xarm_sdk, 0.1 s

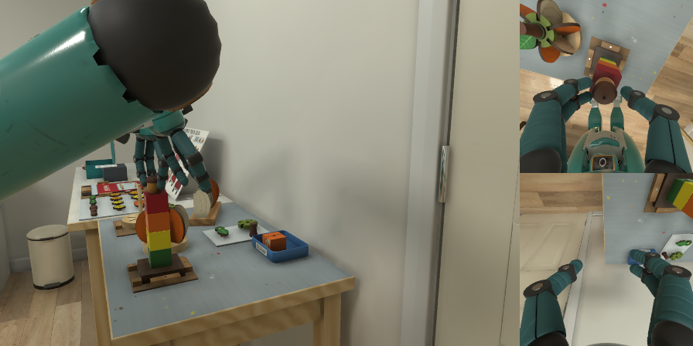R 464 -213 245, 40 -11 -91, 28 96 1, 69, tips 0 -44 145, 12 43 146, -12 43 147. L 495 -14 211, 0 0 -100, -7 -100 0, 40, tips 0 29 145, 12 -28 146, -12 -28 146. Base. Camera 130 -718 361, 68 71 -18, 72 -69 -2
right.set_servo_cartesian([464.0, -212.9, 245.0, 179.4, 24.2, 163.3])
right.set_gripper_position(466)
right.move_thumb(0.0, -43.6, 145.4)
right.move_index(11.5, 42.6, 146.5)
right.move_middle(-11.5, 42.6, 146.8)
left.set_servo_cartesian([495.0, -14.1, 211.2, 179.9, -0.2, -4.3])
left.set_gripper_position(269)
left.move_thumb(0.0, 29.3, 145.3)
left.move_index(11.5, -27.8, 146.4)
left.move_middle(-11.5, -27.8, 146.3)
base.move(0.0, 0.0, 0.0)

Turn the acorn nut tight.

right.set_servo_cartesian([464.0, -213.0, 245.2, 179.4, 24.2, 163.3])
right.set_gripper_position(467)
right.move_thumb(0.0, -43.4, 145.4)
right.move_index(11.5, 42.3, 146.4)
right.move_middle(-11.5, 42.5, 146.8)
left.set_servo_cartesian([495.6, -13.8, 211.7, 179.4, -0.2, 25.5])
left.set_gripper_position(271)
left.move_thumb(0.0, 29.6, 145.2)
left.move_index(11.5, -27.6, 146.3)
left.move_middle(-11.5, -27.7, 146.3)
base.move(0.1, 0.0, 0.0)
